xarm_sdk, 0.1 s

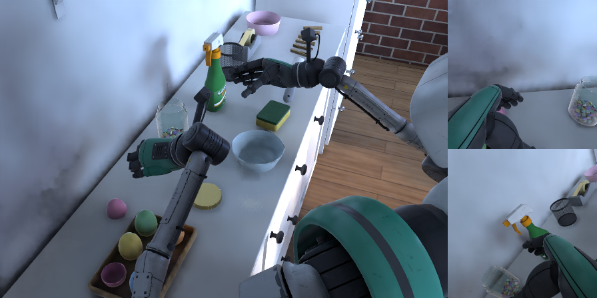R 671 81 971, 14 93 -33, 98 -18 -10, 96, tips 15 -12 123, 21 106 124, 4 106 125, -13 107 122, -28 104 102. L 545 320 909, 47 -22 -85, -48 -88 -5, 89, tips 15 5 125, 21 -99 125, 4 -99 125, -12 -100 122, -28 -99 105. Camera -112 463 1529, 68 -30 -67, -40 -92 0
right.set_servo_cartesian([671.1, 80.8, 971.4, -162.9, -69.8, 63.6])
right.set_gripper_position(850)
right.move_thumb(14.9, -12.1, 123.1)
right.move_index(21.1, 105.7, 124.2)
right.move_middle(3.9, 106.3, 125.3)
right.move_ring(-12.5, 106.7, 121.6)
right.move_little(-28.1, 104.4, 102.2)
left.set_servo_cartesian([544.6, 319.7, 909.1, -177.0, -31.2, -30.3])
left.set_gripper_position(789)
left.move_thumb(15.1, 5.0, 124.7)
left.move_index(21.0, -99.1, 125.5)
left.move_middle(4.1, -99.0, 125.3)
left.move_ring(-12.5, -99.9, 121.6)
left.move_little(-28.2, -99.2, 105.1)

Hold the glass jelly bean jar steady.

right.set_servo_cartesian([676.9, 104.4, 957.0, -168.4, -66.9, 67.2])
right.move_thumb(14.9, -12.0, 123.1)
left.set_servo_cartesian([538.2, 305.8, 899.9, -176.0, -24.9, -38.3])
left.set_gripper_position(790)
left.move_thumb(15.2, 5.3, 124.6)
left.move_index(21.0, -99.3, 125.0)
left.move_middle(4.0, -99.2, 125.2)
left.move_ring(-12.5, -100.3, 121.6)
left.move_little(-28.2, -99.2, 105.5)
